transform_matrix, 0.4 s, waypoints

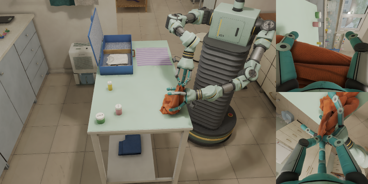R 693 -82 1062, 40 7 -91, -60 77 -20, 1, tips 0 -8 147, 7 5 148, -7 5 147. L 731 -128 961, 52 -84 -14, 49 16 86, 135, tips 0 76 147, 65 -38 147, -65 -38 147. Base. Camera 1645 231 1855, -63 -40 -66, -53 84 -1
right matrix: -0.691 -0.601 0.403 0.693 -0.629 0.774 0.074 -0.082 -0.356 -0.202 -0.912 1.062; gripper: 0.001; thumb: 0.000 -0.008 0.147; index: 0.007 0.005 0.148; middle: -0.007 0.005 0.147
left matrix: 0.699 0.490 0.521 0.731 0.517 0.157 -0.841 -0.128 -0.495 0.857 -0.143 0.961; gripper: 0.135; thumb: 0.000 0.076 0.147; index: 0.065 -0.038 0.147; middle: -0.065 -0.038 0.147
base: 0.000 0.000 0.000

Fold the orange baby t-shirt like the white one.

right matrix: -0.690 -0.601 0.403 0.693 -0.630 0.773 0.073 -0.080 -0.356 -0.203 -0.912 1.062; gripper: 0.046; thumb: 0.000 0.024 0.123; index: -0.031 -0.018 0.110; middle: 0.029 -0.017 0.110
left matrix: 0.697 0.490 0.523 0.730 0.519 0.159 -0.840 -0.126 -0.494 0.857 -0.143 0.962; thumb: 0.000 0.075 0.147; middle: -0.065 -0.037 0.147
